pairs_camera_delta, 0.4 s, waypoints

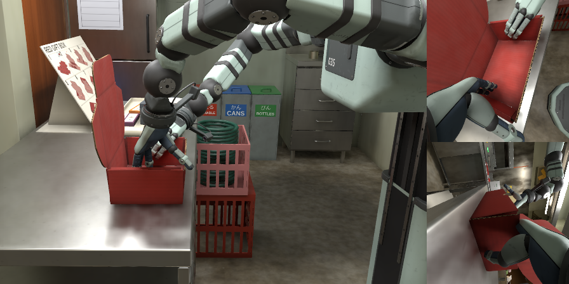R -140 34 1057, -58 80 -11, 4 -12 -99, 18, tips 13 22 105, 17 52 104, 3 54 104, -11 56 104. L -92 62 854, 42 88 22, 82 -26 -51, 81, tips 13 16 101, 17 -92 103, 3 -95 103, -11 -95 100. Base. Camera 1244, 2 -95 -31

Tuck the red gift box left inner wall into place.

R: position x=+1 y=+13 z=+8 rotation rx=+0.7 ry=-0.3 rz=+0.8 grip=-1 thumb thumb_x=+0 thumb_y=+0 thumb_z=+0 index index_x=+0 index_y=+0 index_z=+0 middle middle_x=+0 middle_y=+0 middle_z=+0 ring ring_x=+0 ring_y=-1 ring_z=+0 | L: position x=+2 y=-2 z=+16 rotation rx=+4.5 ry=-15.4 rz=-1.1 thumb thumb_x=+0 thumb_y=+3 thumb_z=-2 index index_x=+0 index_y=-7 index_z=-4 middle middle_x=+0 middle_y=-4 middle_z=-2 ring ring_x=+0 ring_y=-4 ring_z=-2 | base forward=+0 left=+0 turn_left=+0.0
